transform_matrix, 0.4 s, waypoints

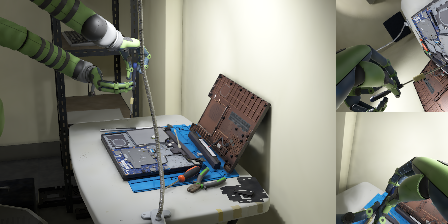R 631 -227 247, 23 32 -92, 88 33 33, 29, tips 14 19 147, 23 63 144, 6 64 143. L 623 -211 200, 90 -43 0, 43 90 1, 5, tips 16 -30 146, 24 -50 144, 7 -51 144. Camera 354 -1687 597, 25 92 -31, 97 -26 0
right matrix: -0.409 0.884 0.225 0.631 0.888 0.330 0.320 -0.227 0.208 0.331 -0.920 0.247; gripper: 0.029; thumb: 0.014 0.019 0.147; index: 0.023 0.063 0.144; middle: 0.006 0.064 0.143
left matrix: 0.001 0.432 0.902 0.623 0.007 0.902 -0.432 -0.211 -1.000 0.006 -0.002 0.200; gripper: 0.005; thumb: 0.016 -0.030 0.146; index: 0.024 -0.050 0.144; middle: 0.007 -0.051 0.144

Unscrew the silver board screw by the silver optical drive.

right matrix: -0.411 0.881 0.235 0.633 0.895 0.340 0.290 -0.224 0.175 0.329 -0.928 0.248; gripper: 0.030; thumb: 0.015 0.019 0.147
left gripper: 0.000; thumb: 0.018 -0.042 0.146; index: 0.022 -0.043 0.141; middle: 0.006 -0.048 0.142
